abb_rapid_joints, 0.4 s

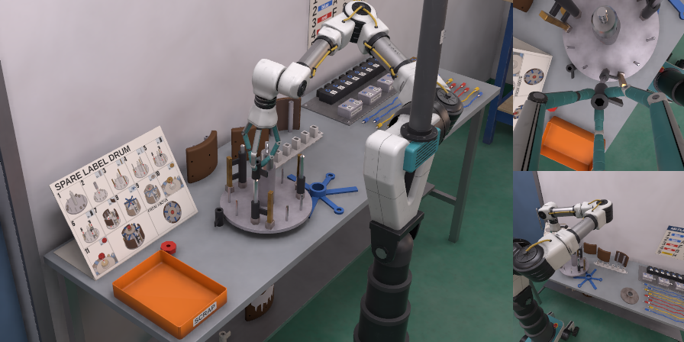R joints 111 23 -98 125 99 -79 -74, 444 48 256, 11 3 -99, -99 9 -11, 19, tips 0 -13 198, 14 9 199, -15 10 199. Torso joints 400. Base. Camera -708 1463 1463, 52 -64 -56, -77 -63 1
MoveAbsJ [111.3,23.1,-97.8,125.3,98.5,-79.1,-73.9], vmax, fine, tool0;
g_MoveTo 18.8;
Set_thumb [0.0,-12.7,198.5];
Set_index [13.9,8.7,199.3];
Set_middle [-15.4,10.0,198.9];
Set_torso [400.2];
Set_base [0.0,0.0,0.0];

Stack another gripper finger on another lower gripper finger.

MoveAbsJ [109.6,23.4,-96.9,123.0,100.2,-79.6,-84.6], vmax, fine, tool0;
g_MoveTo 3.8;
Set_thumb [0.0,5.6,192.2];
Set_index [-15.1,-7.3,185.3];
Set_middle [13.6,-5.0,185.9];
